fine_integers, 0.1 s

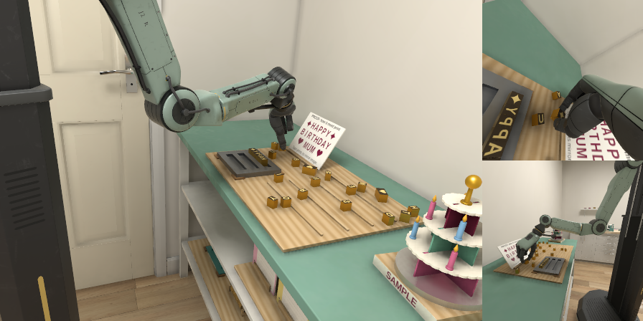R 687 14 58, 22 -17 -96, 71 70 4, 7, tips 20 38 148, 21 74 150, 8 53 84, -13 48 75. Base. Camera -246 -674 452, 68 63 -38, 70 -71 6
68693,1425,5806,11092,26471,-1040,664,1968,3781,14822,2089,7395,15024,799,5314,8436,-1345,4846,7471,0,0,0

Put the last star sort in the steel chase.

66871,837,8183,13179,25507,-1236,0,2042,4713,14596,2198,6463,14770,798,5310,8075,-1345,4894,7180,6,0,3
